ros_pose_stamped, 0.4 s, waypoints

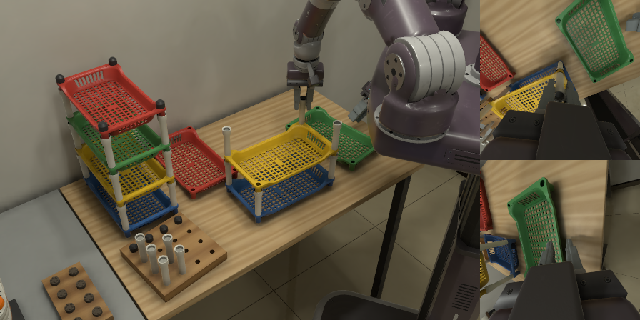R 222 -410 53, 53 27 -81, -37 -78 -50, 25. L 348 -201 208, 1 -2 -100, -95 -30 -1, 23. Base. Camera 67 1008 1037, 28 -71 -64, -94 -35 -2
right_pose: {position: {x: 0.2216, y: -0.4104, z: 0.0532}, orientation: {x: -0.916, y: 0.252, z: -0.231, w: 0.210}}
right_gripper: {position: 0.0245}
left_pose: {position: {x: 0.3475, y: -0.2014, z: 0.2076}, orientation: {x: 0.806, y: -0.592, z: 0.012, w: 0.006}}
left_gripper: {position: 0.0227}
base: {forward: 0.0000, left: 0.0000, turn_left: 0.000}

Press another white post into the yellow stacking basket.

right_pose: {position: {x: 0.2223, y: -0.4105, z: 0.0532}, orientation: {x: -0.916, y: 0.253, z: -0.230, w: 0.209}}
left_pose: {position: {x: 0.3472, y: -0.2007, z: 0.2062}, orientation: {x: 0.806, y: -0.592, z: 0.003, w: 0.005}}
left_gripper: {position: 0.0343}
base: {forward: -0.0001, left: 0.0001, turn_left: 0.000}
